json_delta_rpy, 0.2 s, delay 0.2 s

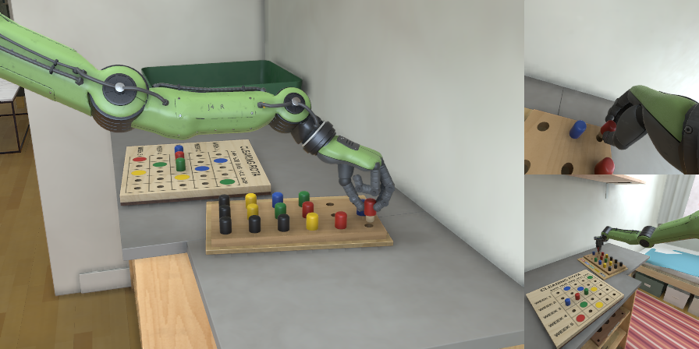R 539 -721 868, 9 -21 -97, 39 -90 22, 15, tips 15 32 124, 23 63 125, 6 62 125, -10 40 60. Base. Camera -363 -1194 1299, 73 58 -35, 62 -79 -1

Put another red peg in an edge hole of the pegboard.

{"arm": {"position": {"x": 4.4, "y": 44.1, "z": 7.8}, "rotation": {"roll": -0.3, "pitch": -0.1, "yaw": 0.7}, "grip": 0.00}}
